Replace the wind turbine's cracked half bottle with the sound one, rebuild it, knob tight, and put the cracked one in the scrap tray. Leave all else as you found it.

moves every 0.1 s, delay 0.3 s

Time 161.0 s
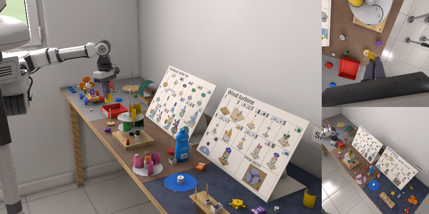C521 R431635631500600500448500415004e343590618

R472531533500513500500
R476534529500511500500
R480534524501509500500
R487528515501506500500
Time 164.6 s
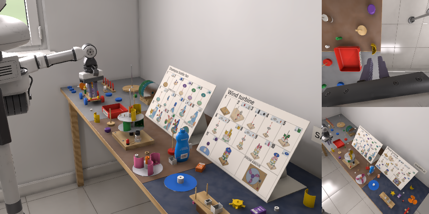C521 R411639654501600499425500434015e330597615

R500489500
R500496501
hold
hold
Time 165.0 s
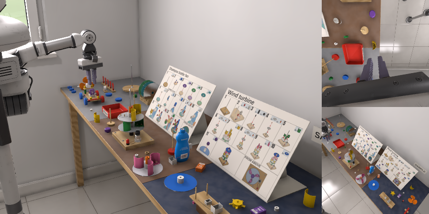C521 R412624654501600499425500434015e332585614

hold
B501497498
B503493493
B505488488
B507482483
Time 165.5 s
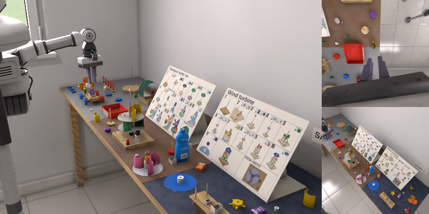C521 R412623655501600499425500434015e332585614

B509477479
B511472474
B512469470
B514465467
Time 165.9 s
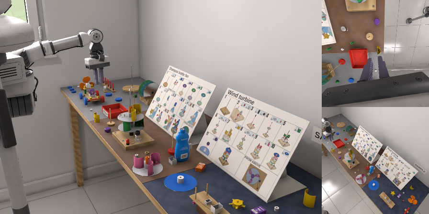C521 R423623649501600499422500437015e340585612

B515462464
B516458461
B516456459
B517455458
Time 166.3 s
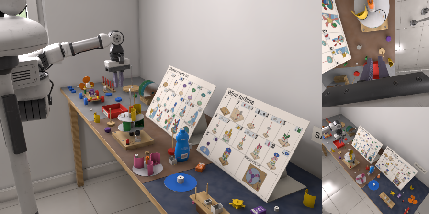C521 R447623637501600499418500443015e363585606

B517454457
B517454457
B517454457
B517455458
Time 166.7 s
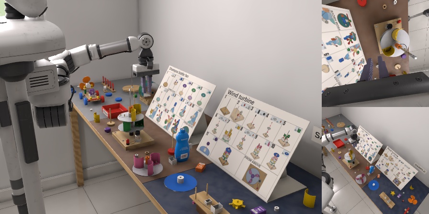C521 R485623612500600499411500454015e394585594

B516456459
B516459461
B515462464
B514465467
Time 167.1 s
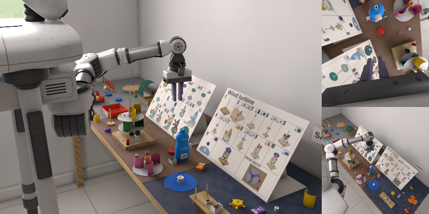C521 R514623588500600499407500464015e426585577

B512469471
B510473475
B508478479
R499500501 B507482483
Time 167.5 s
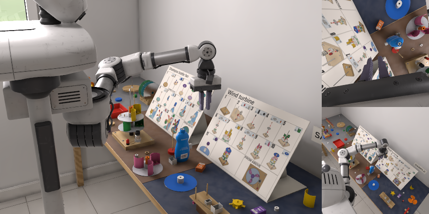C521 R543624559500600499403500475015e451585560

B505488488
B503493494
hold
hold
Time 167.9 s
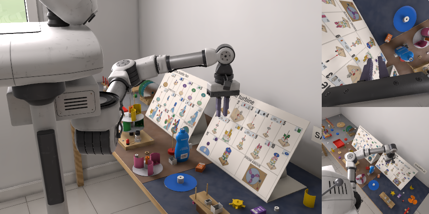C521 R555623543500600499402500481015e465585548

hold
hold
hold
R505499495500499500500
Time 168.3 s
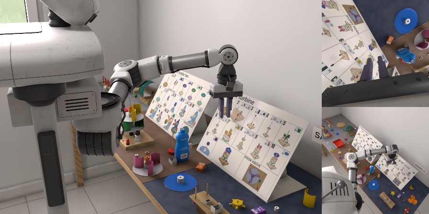C521 R556623541500600499402500481015e467585546

R512498488500498500500
R522497478500497500500
R530496470500496500500
R536495464500495500500
R539495462500494500500
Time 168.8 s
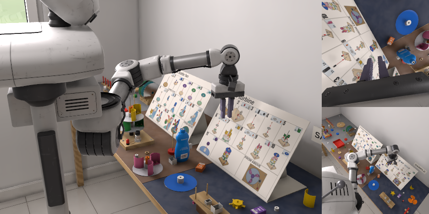C521 R558623539500600499402500480015e469584545

R539495461500494500500
R539495461500494500500
R539494461501494500500
R540494461501494500500
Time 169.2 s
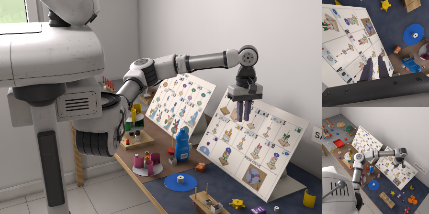C521 R572621525500600499404500473015e484582541

R540494461500494499500
R539495461500494499500
R539495462500494499500
R539496461501494500500
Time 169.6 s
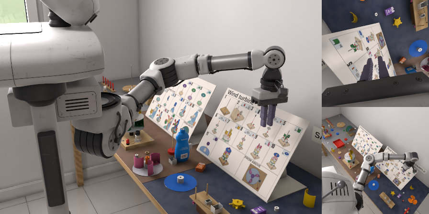C521 R588619509499600500406499465015e502579531

R538499462501494500500
R536505464501494500500
R528518473500496499500
R519533482500497499500
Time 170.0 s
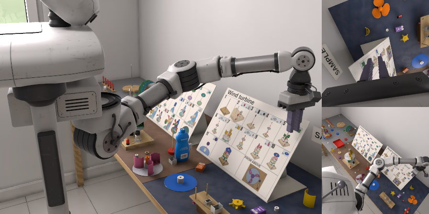C521 R604617493500600500410499457015e519578516

R509546492
R503553497
R500556499
R499555500
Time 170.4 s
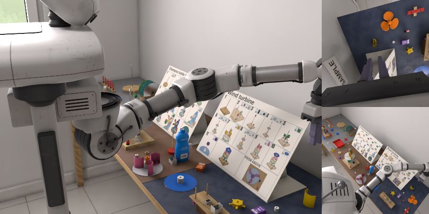C521 R616623481500600500413500451015e530582503

R499552500
R499548500
R500537500
R500525500
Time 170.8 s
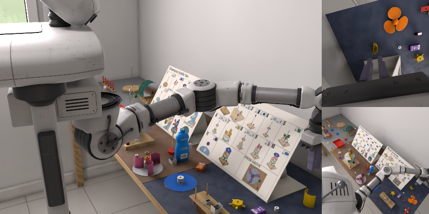C521 R617643480500600500413500451015e530592506

R500511500
hold
hold
hold
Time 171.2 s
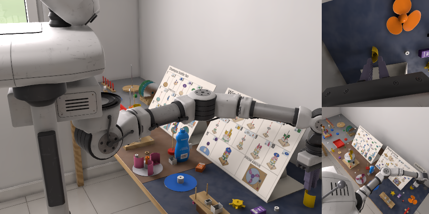C521 R617661480500600500413500451015e530600507

hold
R498503497
R496507495499501500500
R496513495
R498516498
R499515499
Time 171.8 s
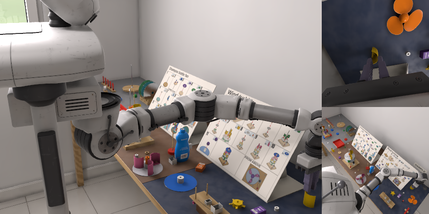C521 R617662480500600500413500450015e530601508

R500512499
R500507500
R500503500
hold
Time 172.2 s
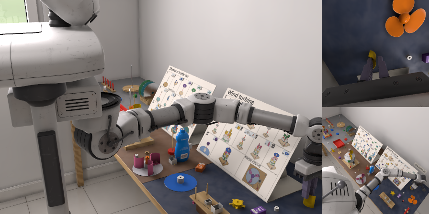C521 R616668479500600500413500451015e529603508

R500500500500500500491
hold
hold
hold
hold
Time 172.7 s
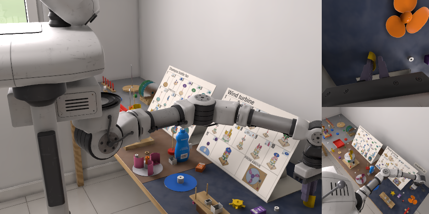C521 R615670479500600500413500451015e530604508

hold
hold
hold
R500493500
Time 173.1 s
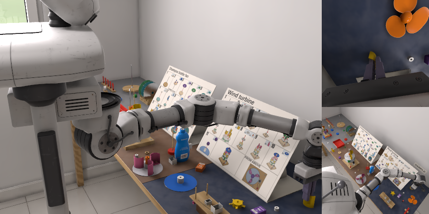C521 R615670479500600500413500451004e530604508

R500484500
R500475500
R500470500
R500461500
R501452500
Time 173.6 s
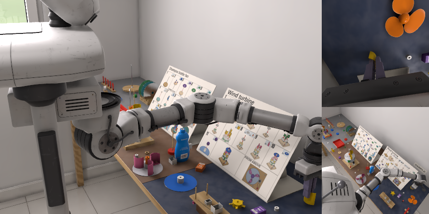C521 R615666479500600500413500451004e529603508

R500446500
R499445500
R492448500501498500500
R482453499501496500500
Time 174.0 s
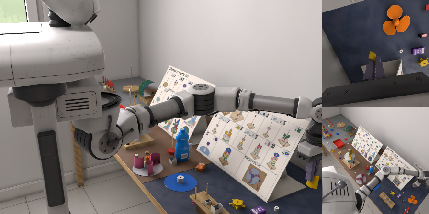C521 R616649479500600499413500451004e529595508

R466465497500492500500
R453477496499490500500
R446487496499489501500
R444491495499488501500
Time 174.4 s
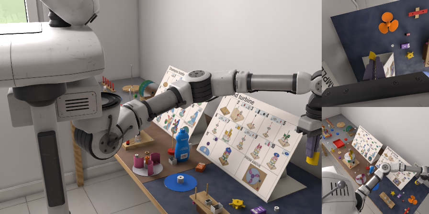C521 R610628478500600500414501448004e527584508

R443493495499488501500
R443493495499488501500
R443492495500488501500
R444493495500488501500
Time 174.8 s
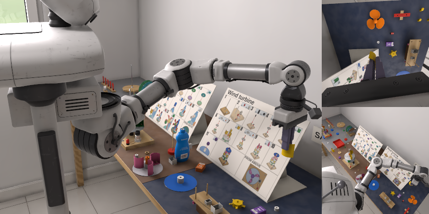C521 R589623477501600500424501435004e513578522

R446495495499488501500e465494518
R450497496499489501500
R463502497499492501500
R477506498499495501500
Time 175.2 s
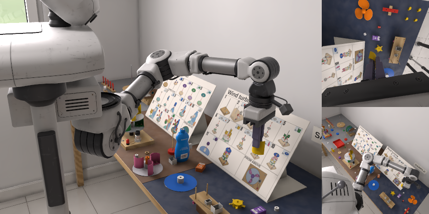C521 R566620475501600501436501423004e497573531

R490506498
hold
hold
hold
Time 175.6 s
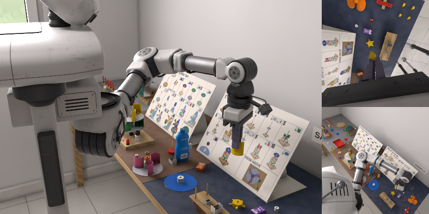C521 R552621474500600500444500417004e487572536

R500500500 B499501501
B498505504
B496510509
B494515514
B492519518
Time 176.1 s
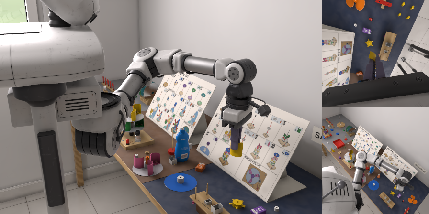C521 R552621474500600500444500417004e486572537

B490524522
B488529526
B485533530
B484536534
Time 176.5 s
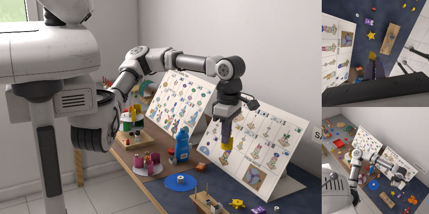C521 R547621484500600500447500415004e479572544

B483538537
B482540539
B480543540
B480544541
